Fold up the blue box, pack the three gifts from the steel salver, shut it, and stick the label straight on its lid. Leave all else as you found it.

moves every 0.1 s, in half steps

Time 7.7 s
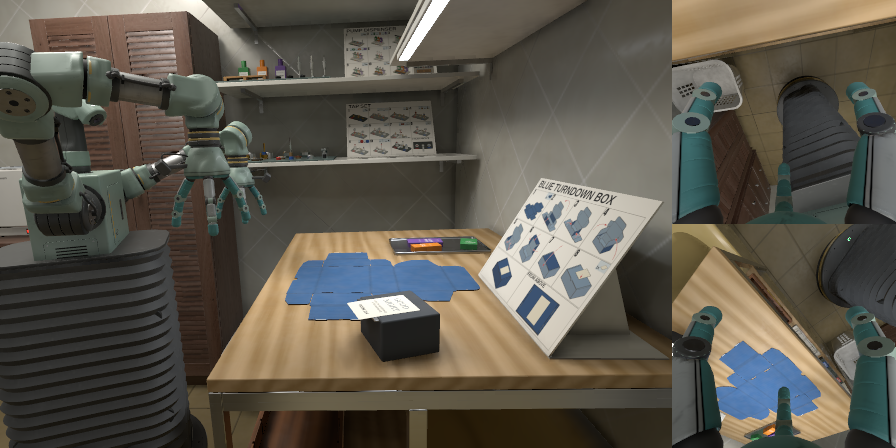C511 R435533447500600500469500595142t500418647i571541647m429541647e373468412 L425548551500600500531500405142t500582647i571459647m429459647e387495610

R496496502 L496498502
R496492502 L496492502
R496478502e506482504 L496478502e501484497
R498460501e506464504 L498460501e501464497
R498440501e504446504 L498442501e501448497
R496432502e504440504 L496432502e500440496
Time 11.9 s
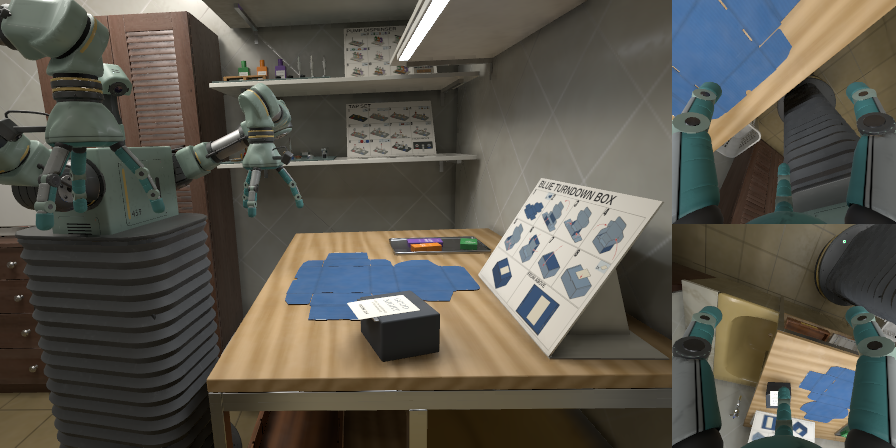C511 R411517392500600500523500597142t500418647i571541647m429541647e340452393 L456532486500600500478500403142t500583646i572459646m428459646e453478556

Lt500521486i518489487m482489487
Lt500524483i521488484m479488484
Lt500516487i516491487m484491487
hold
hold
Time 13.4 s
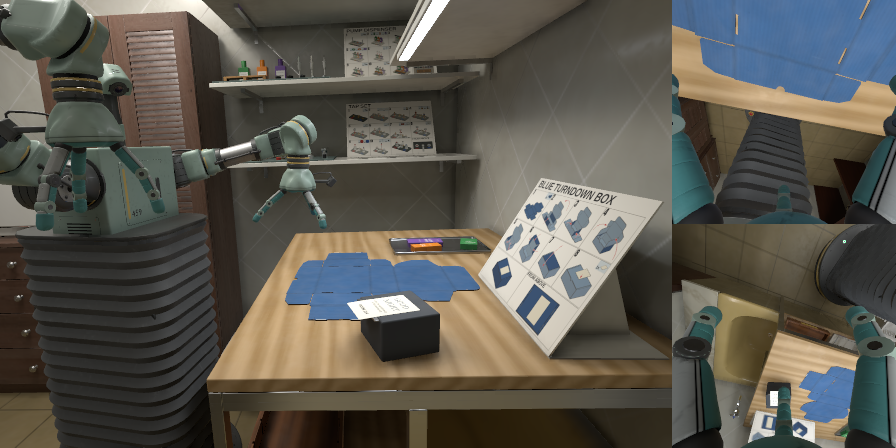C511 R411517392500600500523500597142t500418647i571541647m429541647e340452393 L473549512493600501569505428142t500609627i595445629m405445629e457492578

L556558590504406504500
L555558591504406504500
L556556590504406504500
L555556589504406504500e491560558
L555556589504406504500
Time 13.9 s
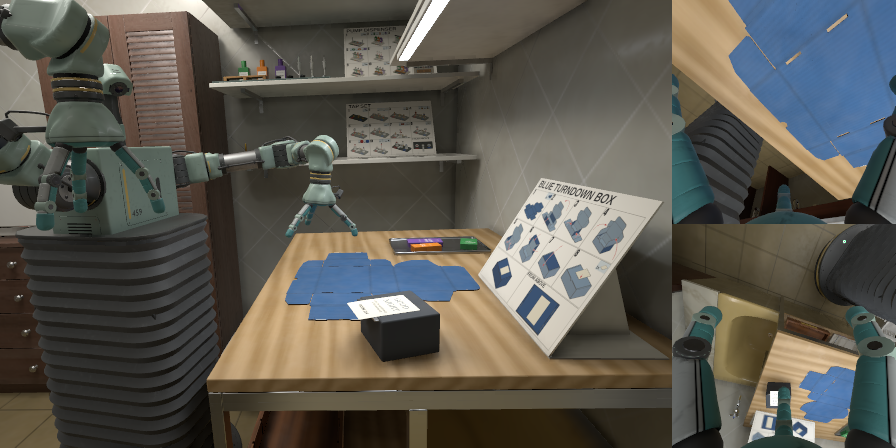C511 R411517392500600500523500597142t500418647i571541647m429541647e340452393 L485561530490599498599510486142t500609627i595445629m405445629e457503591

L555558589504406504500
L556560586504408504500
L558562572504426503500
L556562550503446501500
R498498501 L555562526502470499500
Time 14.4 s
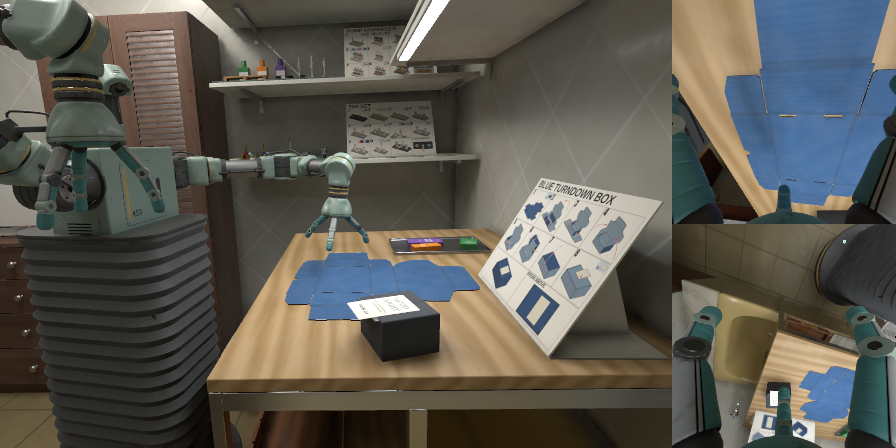C511 R411517392500600500523500597142t500418647i571541647m429541647e340452393 L497574544488599495591513540142t500609627i595445629m405445629e455514599

L551560508
L537542502
hold
hold
hold
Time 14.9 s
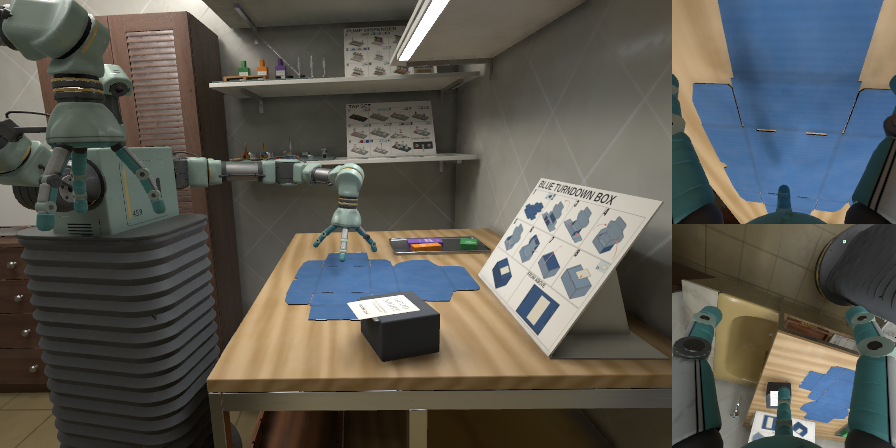C511 R411517392500600500523500597142t500418647i571541647m429541647e340452393 L503581544489599495589512543142t500609627i595445629m405445629e456518594

hold
hold
L498498501
hold
L496496502
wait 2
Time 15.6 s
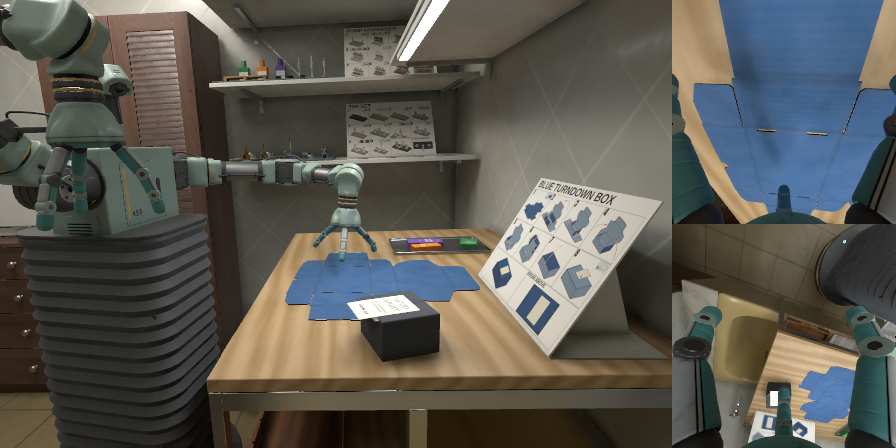C511 R411517392500600500523500597142t500418647i571541647m429541647e340452393 L503581545489599495590512543142t500609627i595445629m405445629e456518594

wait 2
Rt500498499i502501499m498501499
Rt500491495i508505495m492505495
Rt500482488i517510489m483510489
Rt500477484i521512485m479512485
Rt500481485i518510486m482510486
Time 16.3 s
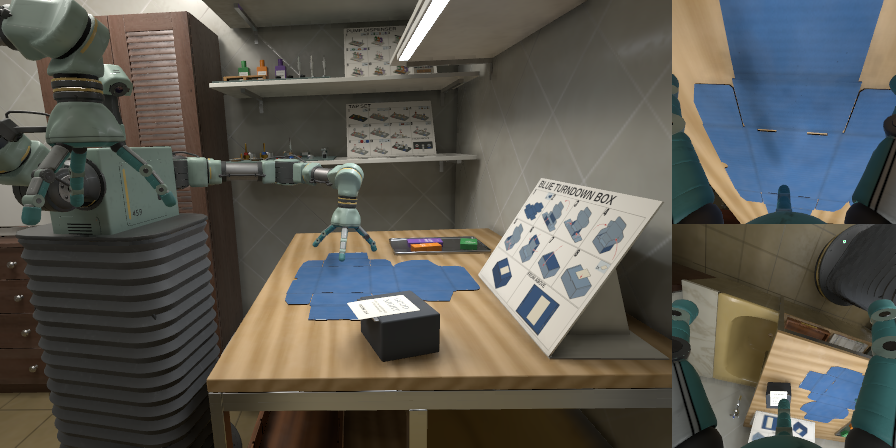C511 R411517392500600500523500597142t500397633i588551635m412551635e340452393 L503581545489599495590512543142t500609627i595445629m405445629e456518594

Rt500490491
hold
Rt500499499
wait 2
R498496501501498497500
R498496501503496496500
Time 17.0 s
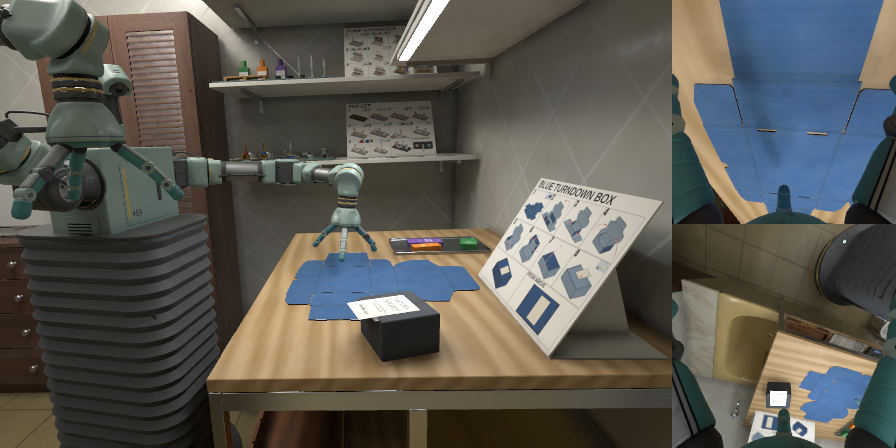C511 R411517392501600501522499598142t500391627i595555629m405555629e340452393 L503581545489599495590512543142t500609627i595445629m405445629e456518594

R498496501504492491500
R500496500507488487500
R501496502511482481500
R503494501513478478500
R504494503513474473500
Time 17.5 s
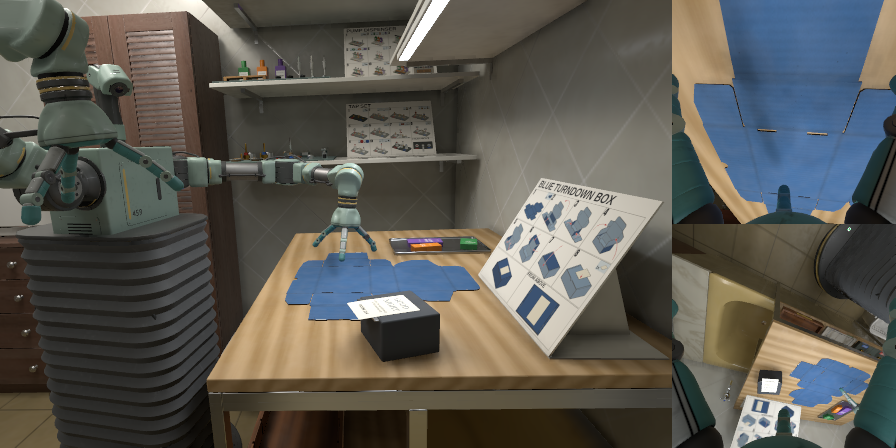C511 R412516392511599508511491599142t500391627i595555629m405555629e335457389 L503581545489599495590512543142t500609627i595445629m405445629e456518594

R508492503515470468500
R512490505515466463500
R516486510516462456500
R518482513514458453500
R522478518513454446500e472596458
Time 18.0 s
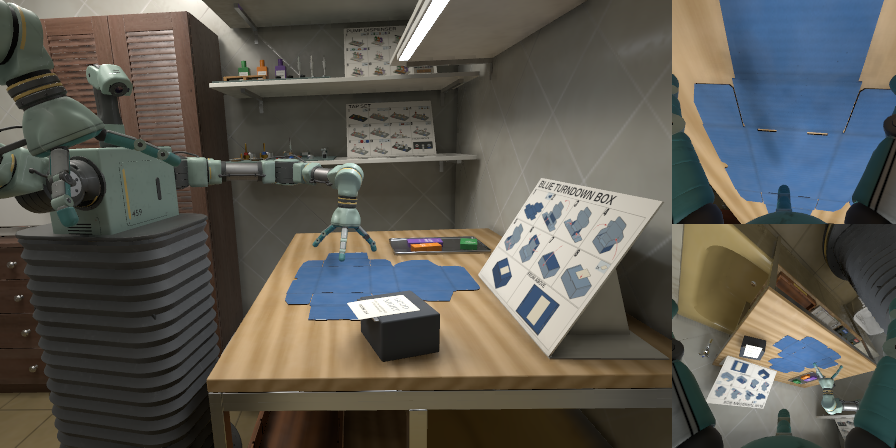C511 R416514393534591524482482597142t500391627i595555629m404555629e327472381 L503581545489599495590512543142t500609627i595445629m405445629e456518594

R527474522511452441500e480602461
R532468529510450435500e489614461 L498498501
R538460535507448429500e504622462
R538450541506448423500e521630465
R541442546502448419500
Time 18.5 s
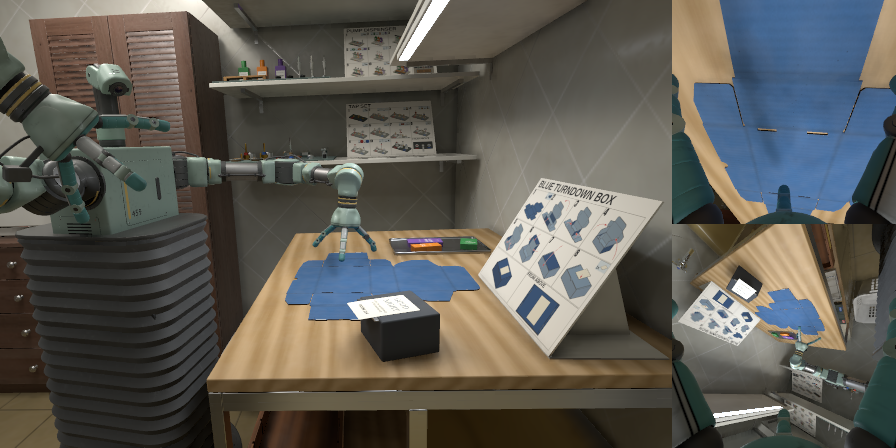C511 R424506400560566546443495582142t500391627i595555629m404555629e325495373 L503581544489599495590512543142t500609627i595445629m405445629e456518594

R540438554501450417500e553634476
R543448559503454425500e575628480
R548480565510460444500e596626490
R559530573516466479500e618614499
R566576583520472513500e627600508
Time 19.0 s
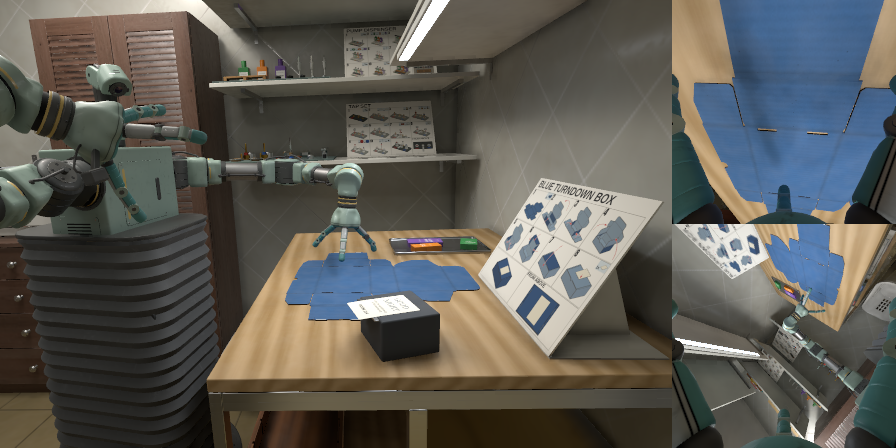C511 R435501413564537568424518562142t500391627i596555629m404555629e340521370 L503581544489599495590512543142t500609627i595445629m405445629e456518594

R570600595516474537500
R568606609511476548500
R561602622504476552500
R553594632496476554500
R543584635487476551500
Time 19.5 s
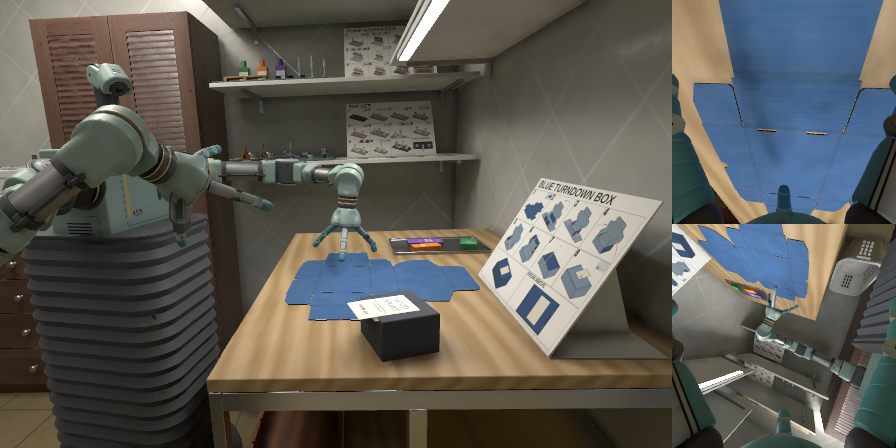C511 R448523436536550579413487548142t500391627i596555629m404555629e367533374 L503581544489599495590512543142t500609627i595445629m405445629e456518594

R534576635478476549500
R526568632470478544500e635476555
R518562625464480540500e628462559
R511556615460484536500e619456563
R504552601456488533500e608446564
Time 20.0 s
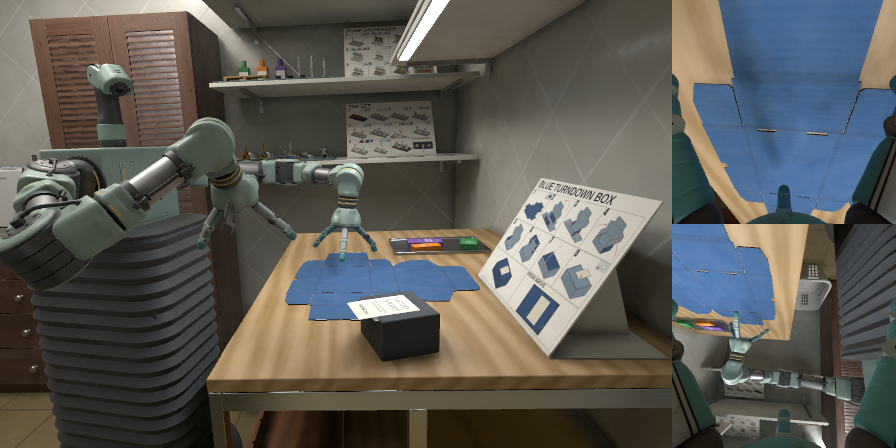C511 R452537461506573568413470540142t500391627i596555629m404555629e394529385 L503581545489599495590512543142t500609627i595445629m405445629e456518595

R499548588453490528500
R496542573451492522500
R496536560451494518500
R497532548451498513500
R496526538453500510500e558440563 Le503500492
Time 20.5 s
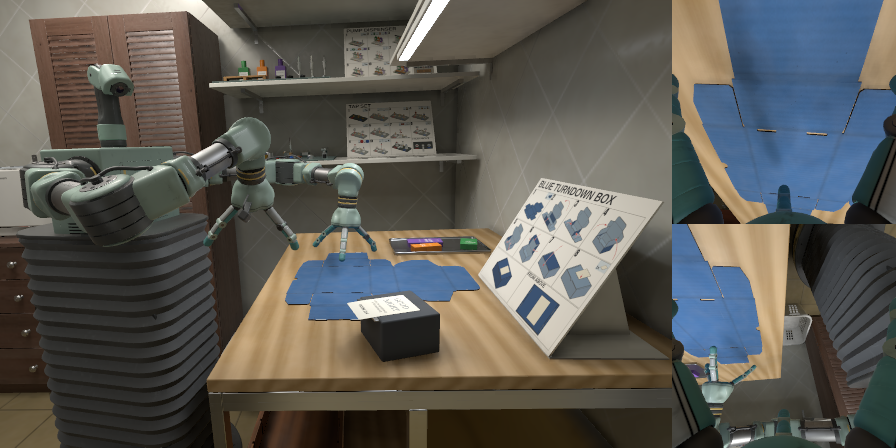C511 R451547474491591540416472546142t500391627i596555629m404555629e412518399 L503581545489599495590512543142t500609627i595445629m405445629e456518595

R496522529456502506500e550440560
R496516520460502504500e539444552
R497514513465502502500e532454546
R499510507469502500500
R500508504475504499500
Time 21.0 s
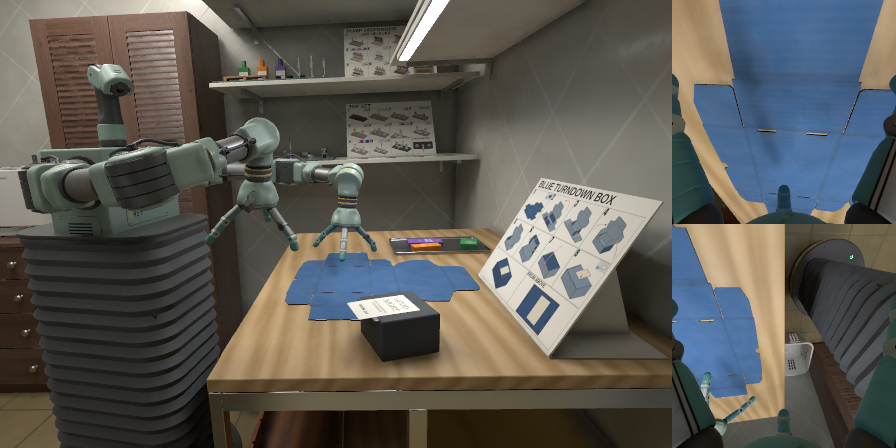C511 R451551477489598515417483554142t500391627i596555629m404555629e420507409 L503581545489599495590512543142t500609627i595445629m405445629e456517595

R499502503481504498500
R498502501487502500500
hold
hold
R497498499499500498500
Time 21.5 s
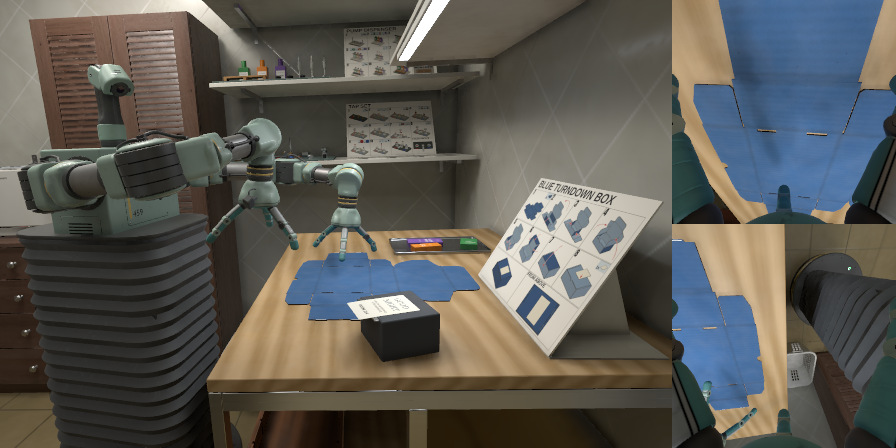C511 R452551477489599507418487556142t500391627i596555629m404555629e422503413 L503581545489599495590512543142t500609627i595445629m405445629e456517595

hold
hold
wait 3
R495496498
hold
hold
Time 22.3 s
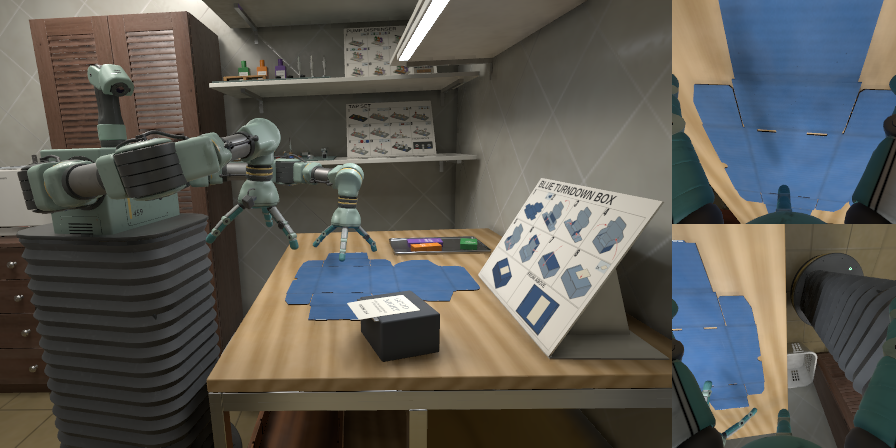C511 R451551477490599507418488556142t500391627i596555629m404555629e422503413 L503581545489599495590512543142t500609627i595445629m405445629e456517595

R496496500
hold
hold
R532516497
R569536495
R599556493
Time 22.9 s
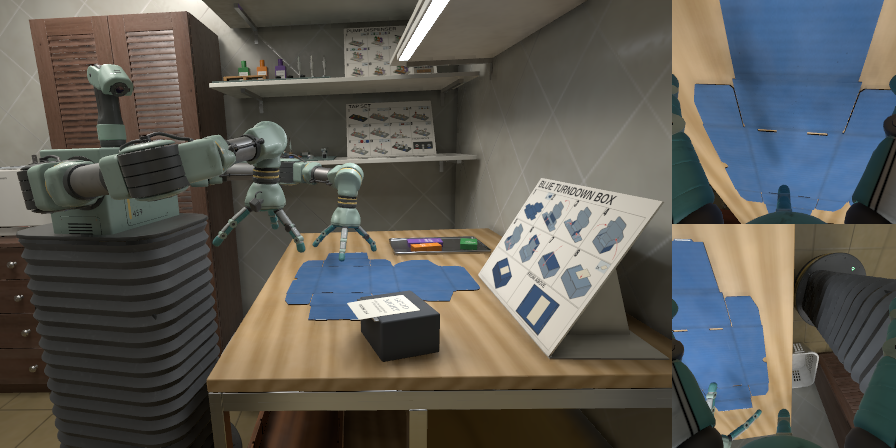C511 R457554476490599507418488556142t500391627i596555629m404555629e423504414 L503581545489599495590512543142t500609627i595445629m405445629e456517595

R610562492
R611562494
R610558492
R608558493
R603558491
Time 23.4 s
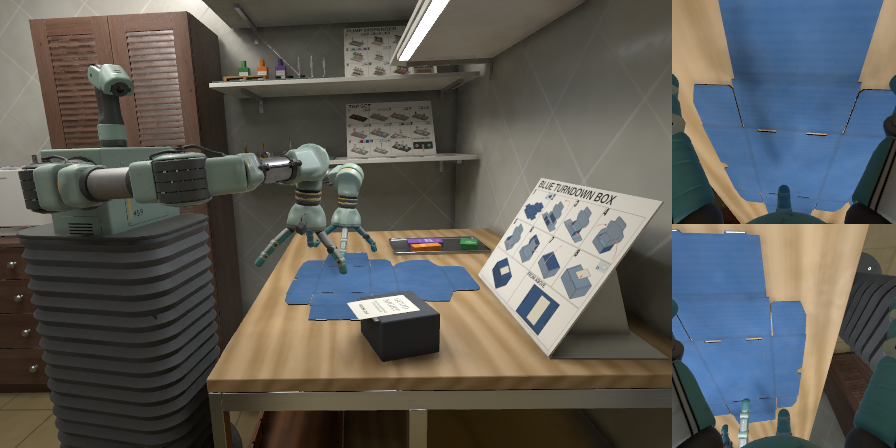C511 R480567475489599507418487556142t500391627i596555629m404555629e429509426 L503581545489599495590512543142t500609627i595445629m405445629e456517595

R593560494499500498500
R580560494
R564560495
R553554494
R531538496
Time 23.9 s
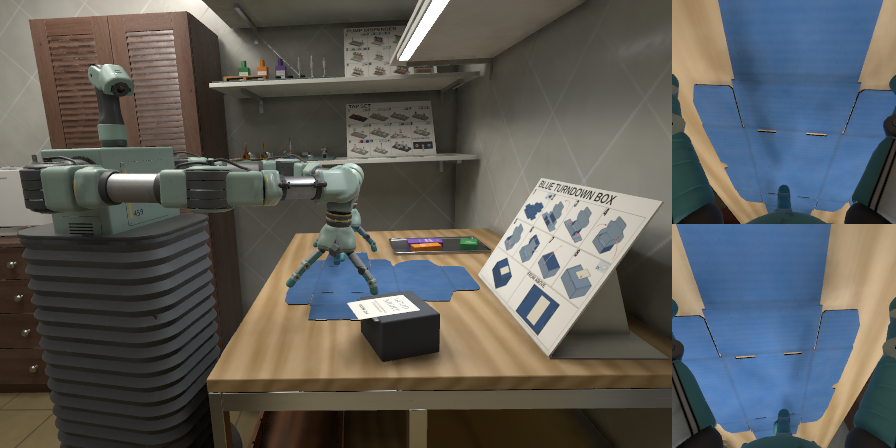C511 R496579474489599507418487556142t500391627i596555629m404555629e435515445 L503581545489599495590512543142t500609627i595445629m405445629e456517595

R514520497
hold
hold
hold
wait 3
R490496498
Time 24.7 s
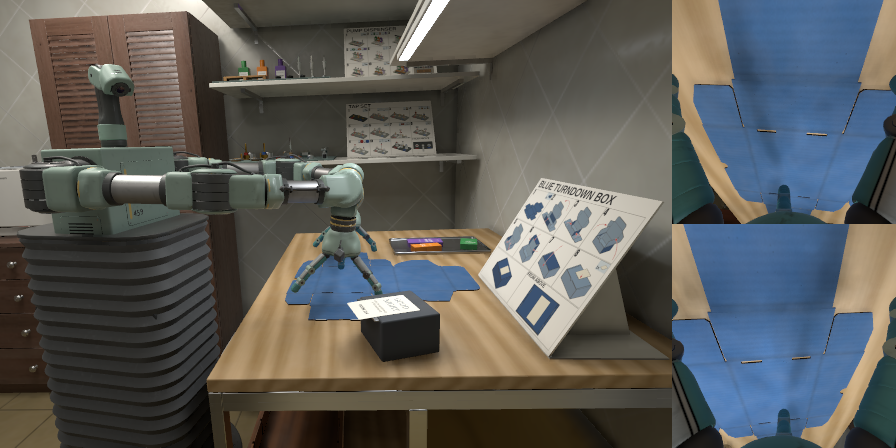C511 R498581474490599507418488556142t500391627i596555629m404555629e436517450 L503581545489599495590512543142t500609627i595445629m405445629e456517595

hold
hold
hold
hold
R494512501 L496512500
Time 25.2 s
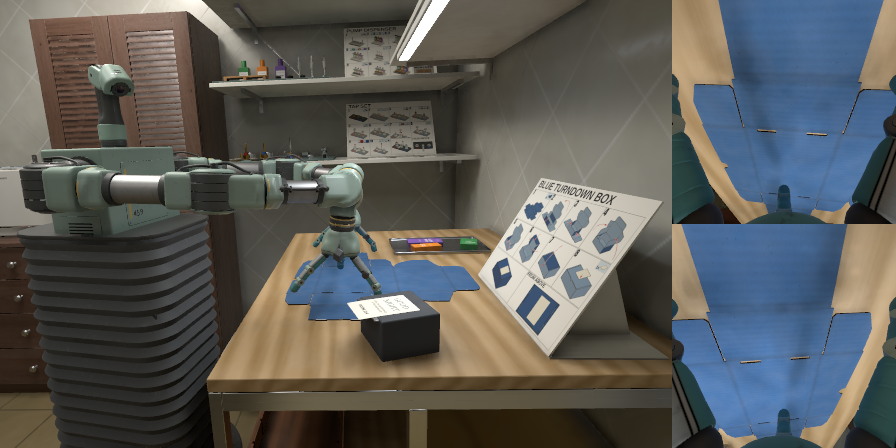C511 R497581474490599507418488556142t500391627i596555629m404555629e435517449 L503581545489599495590512543142t500609627i595445629m405445629e456517595

R493528504 L496528500
R490536507 L492536497
R486530512 L485530492
R470518515 L467516487
R454508516 L449506487
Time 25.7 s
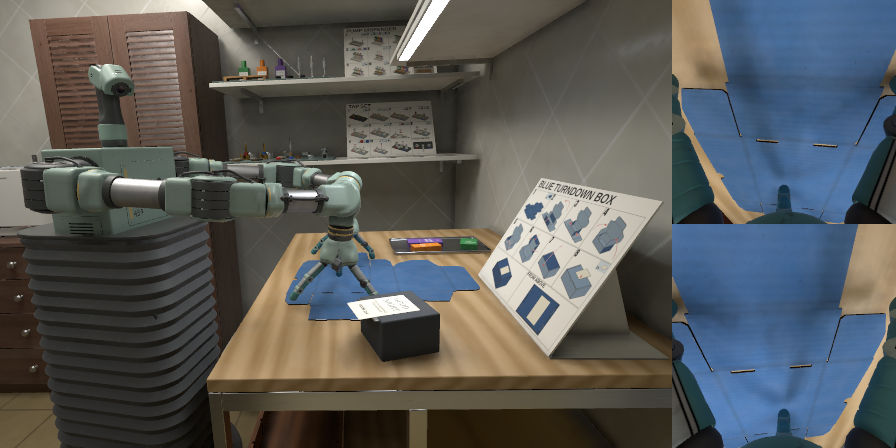C511 R496587476490599506418488556142t500390627i596555629m404555629e435521449 L500587544489599495590512543142t500609627i595445629m405445629e456521595

R434500511 L431500492
R421498508 L418498496501498502500
R412498504503498501500 L412498499
R411498505 L411496502t500499500
R412498504t500501501 L411498502
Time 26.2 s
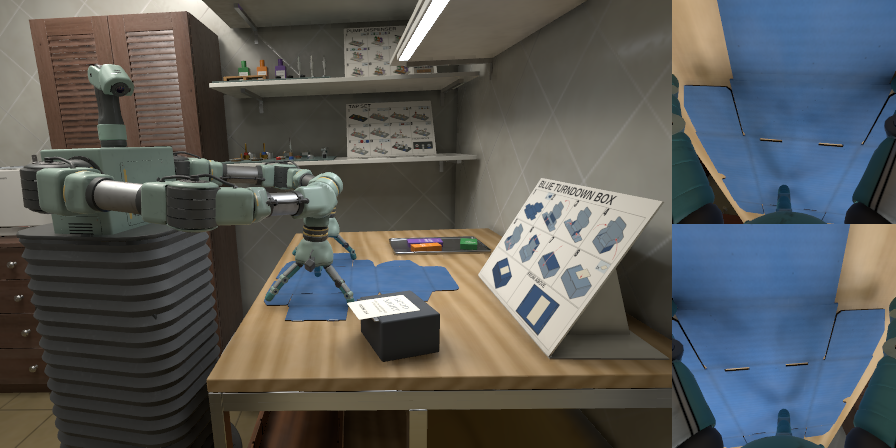C511 R480587478491599507418488556142t500390627i596555629m404555629e431522431 L485587544489599495589512544142t500609627i595445629m405445629e452522604

R412498504501498502500e478518446 L411498502498498501500
R412498504t500502501 L411498502t500499500
R412498504501496502500 L411498502
R414498503 L411498502
R414498503 L411498502501500502500
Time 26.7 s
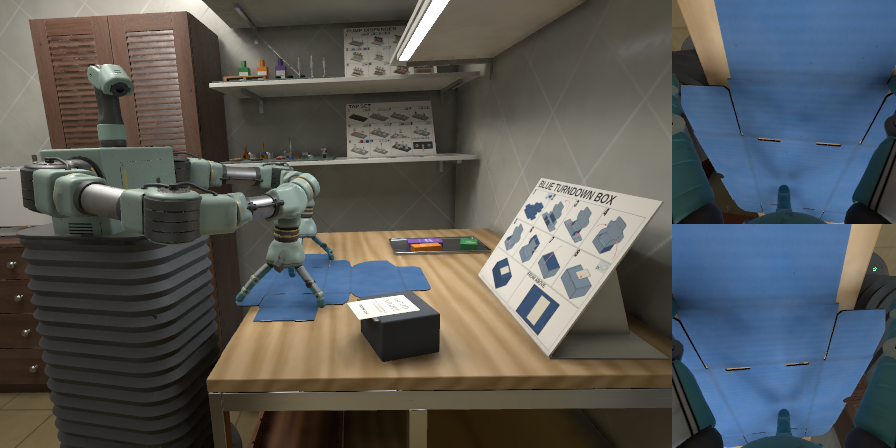C511 R463587479491599507417488555142t500391627i596555629m404555629e426524420 L467587544490599494588512545142t500608627i595445629m405445629e447524612

R420498502 L418498501
R429498502 L427498501t500501500
R442498500501498502500 L439498499
R453498501 L451498500
R469498500 L469498500
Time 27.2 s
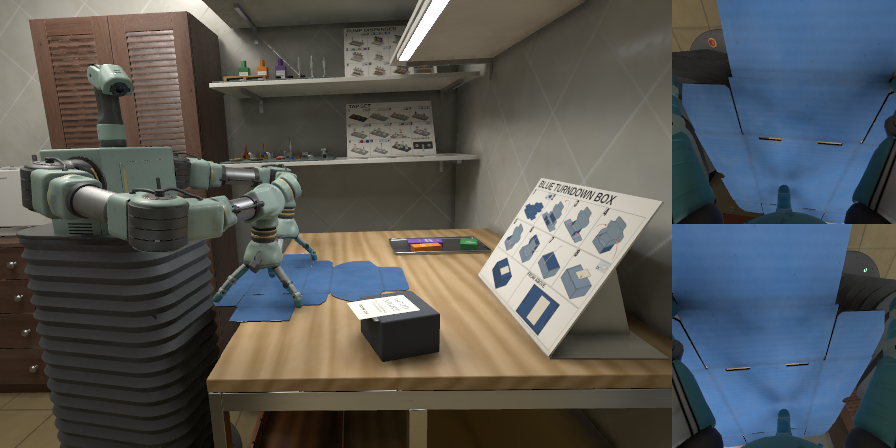C511 R451587479490599507417488554142t500391627i596555629m404555629e422526414 L454587545490599495588512546142t500610627i595445629m405445629e445526616

hold
L493498499
hold
hold
R495470507500496500500 L505458502500498500500
R490446516500488500500 L519422506500496500500t500499501
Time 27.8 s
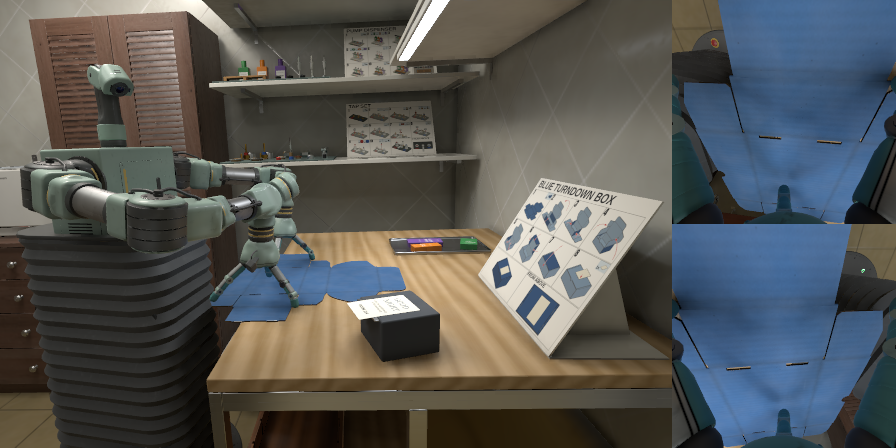C511 R449586479490599507416488553142t500392627i596555629m404555629e422526413 L453585545489599495588512546142t500609627i595445629m405445629e445526616

R482444540500472496500 L555418517501492497500
R471466562499458494500t500499500 L590444529505488497500
R462492581498446492500 L617478538507484496500
R460504589498440492500 L628494541507482496500
R461508591500440491500 L631498542506482495500
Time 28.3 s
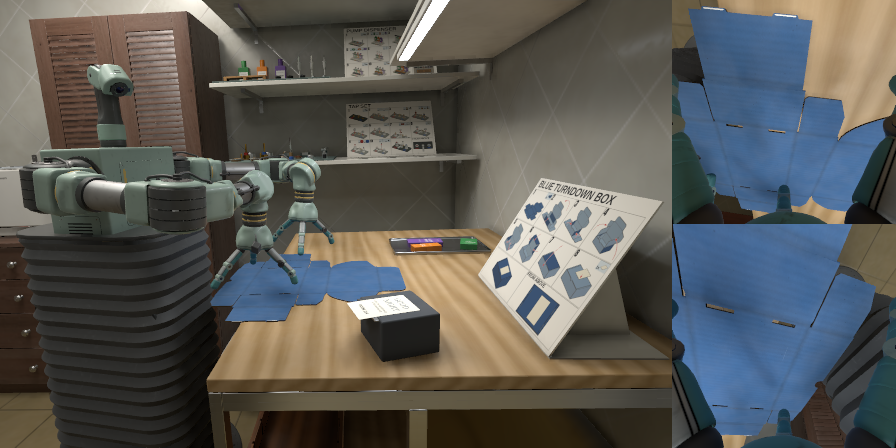C511 R444581493493600503403492524142t500391627i596555629m404555629e427520422 L473576551491600497584509554142t500609628i595445629m405445629e446518616

R458508590500440491500 L631498542508482494500
R458506590500440491500 L629496543507482492500
R457508589500440491500 L628498541507482492500
R461512582500444491500 L629498543507482492500
R464518572501450493500 L630498540508482494500
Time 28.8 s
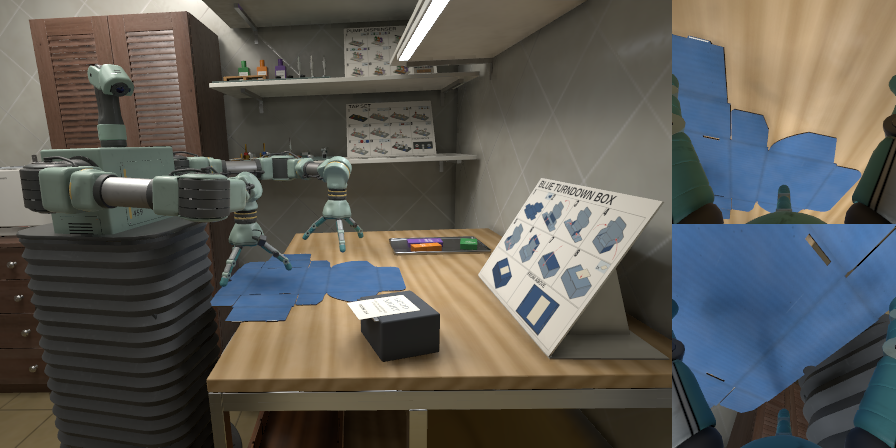C511 R436583511498600500401498483142t500391627i596555629m404555629e433519439 L500577560495600501576504565142t500609628i595445629m405445629e450515609

R475522548500466496500 L627498539508482494500
R485524528500480496500 L622498538508482494500
R492526511 L603510527506486495500
R493526504 L580528516506488495500
R496526500 L547548499
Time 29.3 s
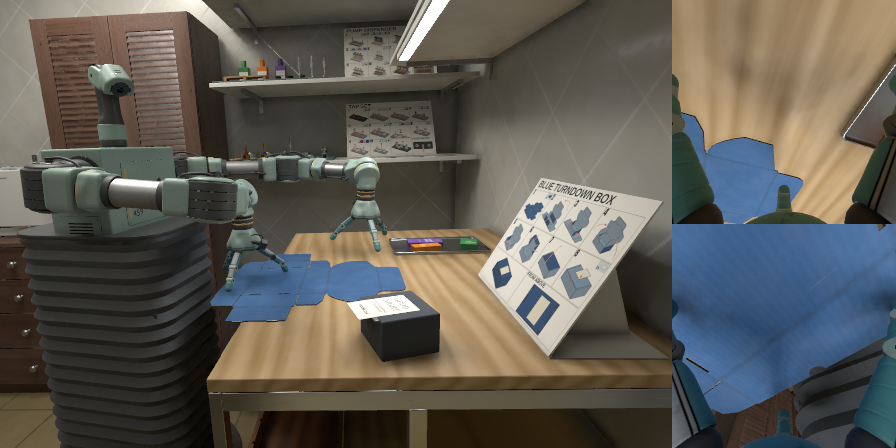C511 R433589516501600500404501471142t500391627i596555629m404555629e435521447 L523579567497600504569499573142t500609628i595445629m405445629e457515590

R497526499 L521558489
R497524499500500491500 L504546487
R497520499500500482500t500501500 L497526490
R498522496499500476500
R499520498498500474500i498499502
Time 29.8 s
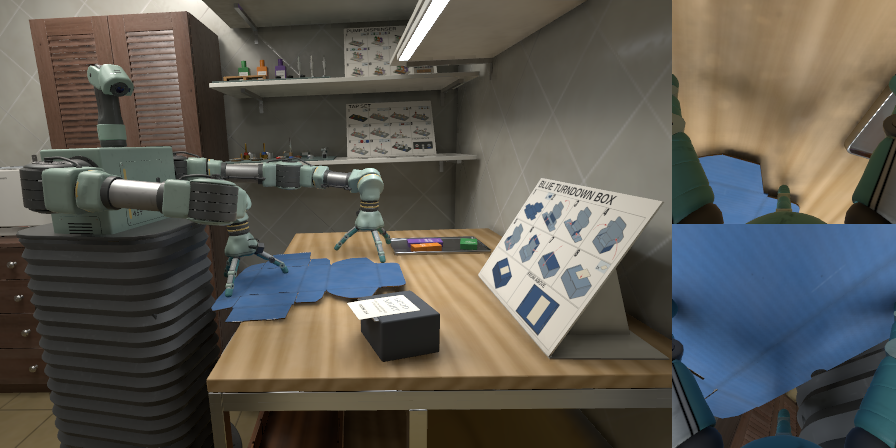C511 R434592517512599499405511471142t500391627i597556627m404555629e435523448 L525587565498600505568498573142t500609628i595445629m405445629e459520583

R498518496499500480500i497499502 L495496485
L494496470
Ri497499502 L494496456
Ri497499502 L494496452
R497502499504498512500 L495496462
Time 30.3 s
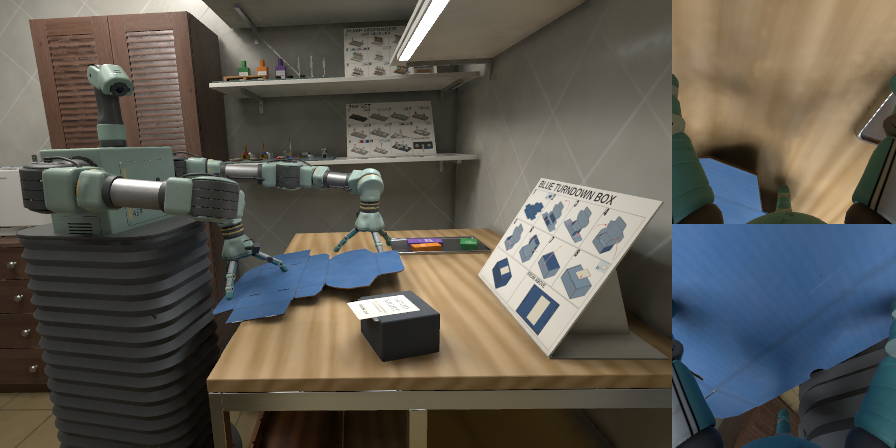C511 R434593516520598498406519471142t500391627i596555628m404555629e435522450 L524587559498600505568498573142t500609628i595445629m405445629e459520580

R497498499504500521500 L496496478
R497494499503500528500
R495494498503500532500 Lt500500499
R495498498504500534500
R492504497504500534500 Lm499499499
